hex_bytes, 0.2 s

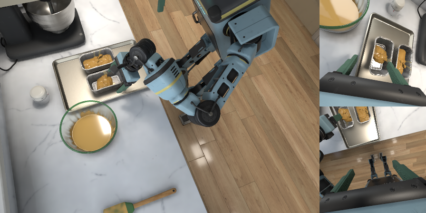R 31 644 744, 0 100 0, -35 0 94, 110. L -109 854 513, -50 86 -3, -39 -20 90, 85. Camera 952, 7 90 43, 100 -8 0

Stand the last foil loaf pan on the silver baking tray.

8008008008008008000007837FE5C77FF809802012
